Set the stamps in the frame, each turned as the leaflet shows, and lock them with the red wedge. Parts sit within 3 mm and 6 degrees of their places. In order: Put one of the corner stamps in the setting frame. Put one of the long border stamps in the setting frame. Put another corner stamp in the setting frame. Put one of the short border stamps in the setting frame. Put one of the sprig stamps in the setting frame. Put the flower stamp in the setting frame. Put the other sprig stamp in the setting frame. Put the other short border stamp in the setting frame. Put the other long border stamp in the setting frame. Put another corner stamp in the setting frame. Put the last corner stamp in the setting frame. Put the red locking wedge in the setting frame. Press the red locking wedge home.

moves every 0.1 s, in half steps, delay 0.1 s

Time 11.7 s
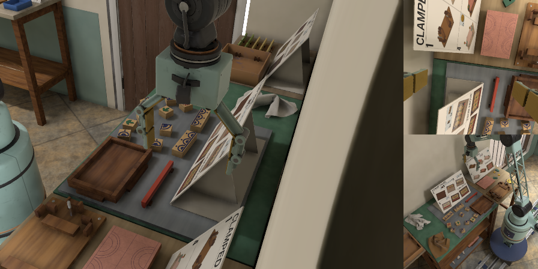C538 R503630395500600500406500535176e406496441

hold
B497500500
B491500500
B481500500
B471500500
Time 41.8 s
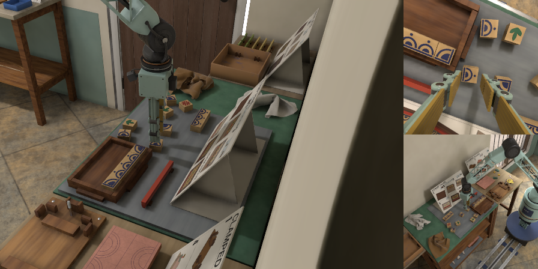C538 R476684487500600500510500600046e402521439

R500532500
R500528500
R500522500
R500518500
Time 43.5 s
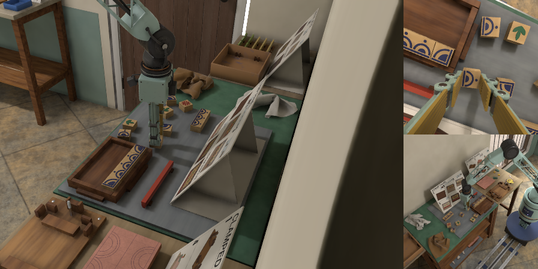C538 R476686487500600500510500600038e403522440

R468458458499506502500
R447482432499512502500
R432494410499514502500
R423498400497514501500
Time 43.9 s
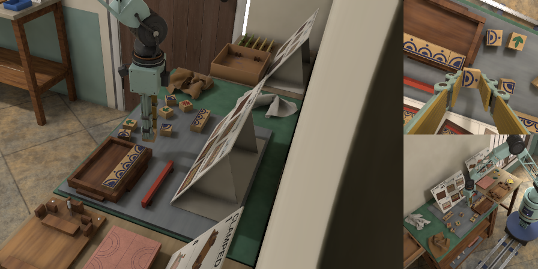C538 R470677479500600501514499599038e394513432

R422500397497516503500
R420500396497516503500
R424500398496516505500
R427500406496514505500
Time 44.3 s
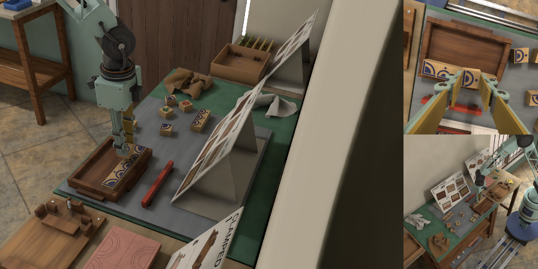C538 R454677457502600502525498597038e384503420

R437502419496512505500
R456502444495508502500
R475502467495506502500
hold
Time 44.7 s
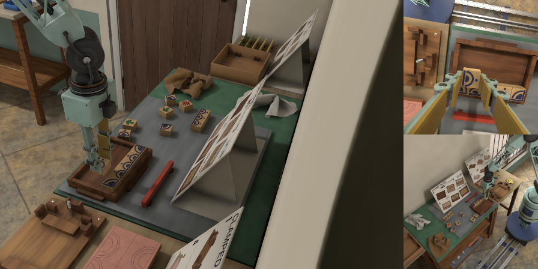C538 R441677441501600502533498594038e376497410

R499500497497500503500
hold
hold
R500516500
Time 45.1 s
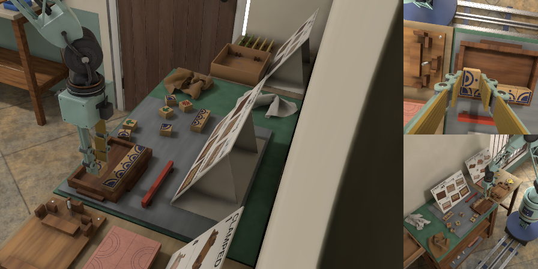C538 R439677439500600500535500594038e376497411

R500532500
R500540500
R501536498
R502530494
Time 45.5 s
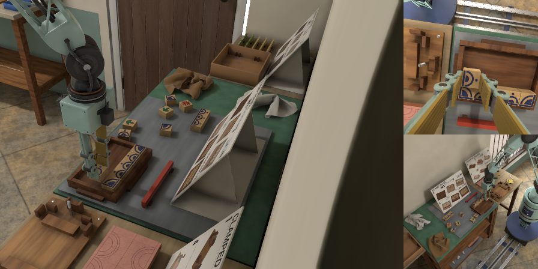C538 R439682439500600500535501594038e380499412

R505524493
R503516493
R502508494500500500510
R502502496500500500505
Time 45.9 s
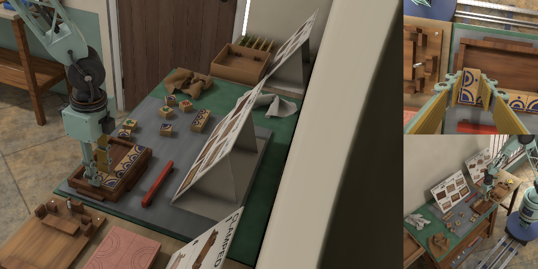C538 R440688438500600500535500594038e384502414

hold
hold
hold
hold
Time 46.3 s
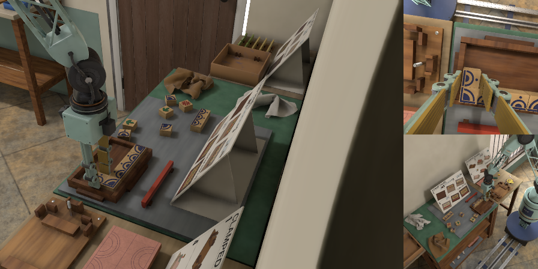C538 R440688437500600500535500594043e385502413

R500490500
R498476504
R502466520
R505466544500498500500
R512478579
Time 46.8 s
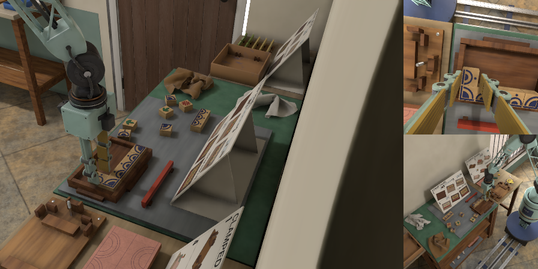C538 R440685438500600500535500594043e381500413

R514492610500496500503
R517502629500494500500
R517502633502494501500
R516500635504496502500
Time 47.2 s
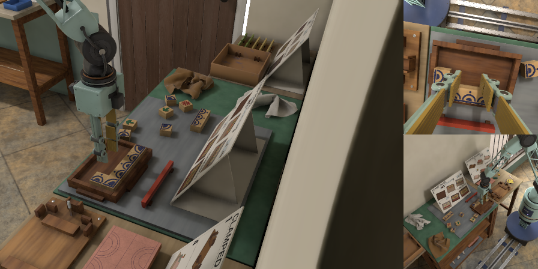C538 R443681460500600498532501595046e381503424

R516502637504496500500
R516504635504494500500
R516508635504494500500
R518514627506496501500
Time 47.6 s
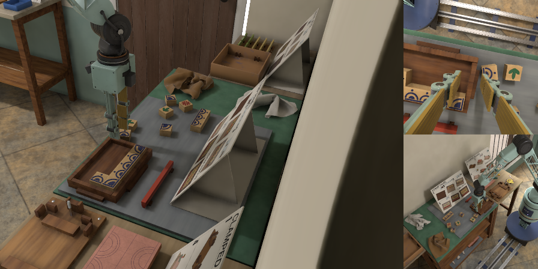C538 R446681488500600497529503596046e384510440

R513516612507496499500
R511514576
R506510542505498498500
R503504514
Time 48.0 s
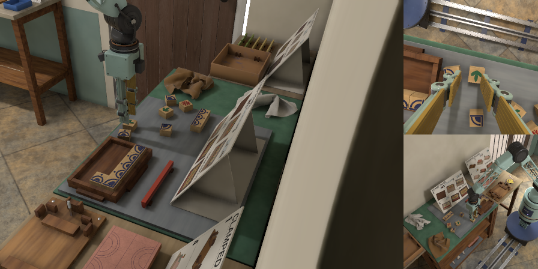C538 R449683511500600498526502596046e387518453

R500502504
hold
hold
R500512500502498501500
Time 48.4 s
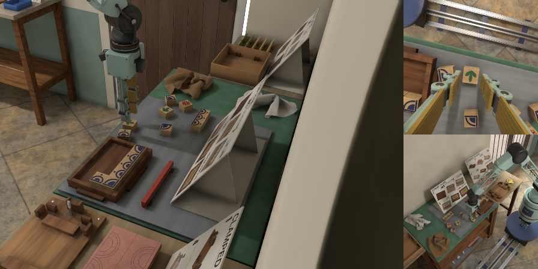C538 R450684513500600499526501597046e387519454

R500526500
R502534501500498500500
R500530500
R500524500
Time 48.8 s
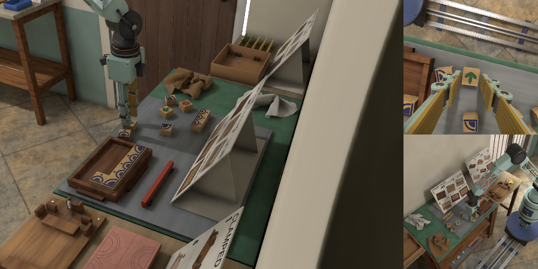C538 R450688513500600500525500597046e389521455

R500518500
R500508500
hold
hold
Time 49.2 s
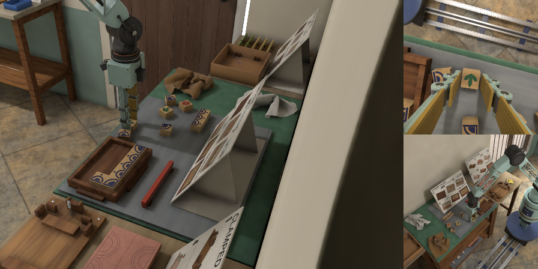C538 R450692513500600500524500597046e390522457

R500500500500500500481
hold
hold
hold
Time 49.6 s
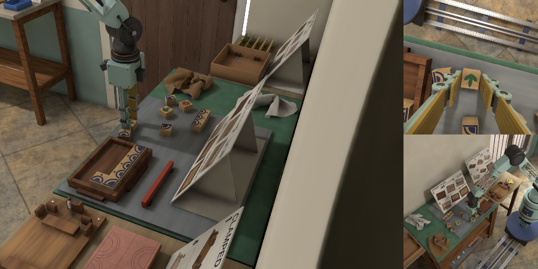C538 R449692513500600500524500597039e390522457

hold
hold
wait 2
R500488500
R500472500
